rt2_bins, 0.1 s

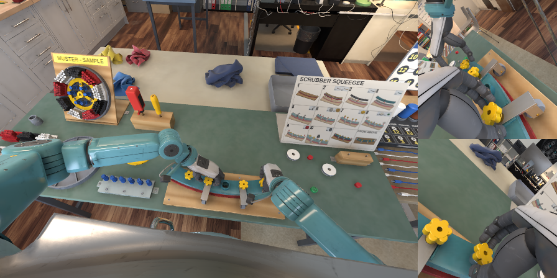R 347 -154 89, 4 -1 -100, 100 -5 4, 36, tips 15 21 124, 24 72 125, 6 72 125. L 329 46 88, 0 -2 -100, 0 100 -2, 36, tips 16 -21 124, 24 -73 126, 7 -72 125. Base. Camera 96 10 682, 57 8 -82, 14 -99 0

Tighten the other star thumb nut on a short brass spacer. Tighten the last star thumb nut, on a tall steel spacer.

0 127 128 128 128 129 165 159 128 128 128 128 128 128 128 128 128 127 128 128 128 128 165 158 128 128 128 128 128 128 128 128 128 128 128 128
